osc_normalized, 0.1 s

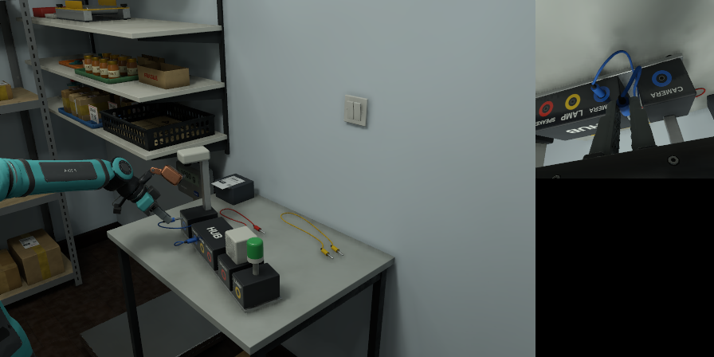R 580 12 117, 53 -32 -79, 50 87 -1, 12. Base. Camera -305 -1092 816, 73 57 -38, 61 -79 -2

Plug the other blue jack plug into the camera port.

[0.044, 0.057, -0.085, 0.001, 0.004, 0.034, 1.00, 0.000, 0.000, 0.000]
